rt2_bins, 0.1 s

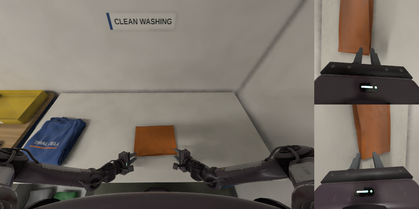R 383 -124 850, 62 35 -70, 75 1 67, 36. L 365 144 845, 56 -43 -71, -79 0 -62, 22. Base. Head 0 50. Camera 131 0 1644, 64 0 -77, 0 -100 0

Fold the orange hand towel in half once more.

0 127 128 137 128 128 128 144 127 128 137 128 128 128 144 128 128 128 128 128
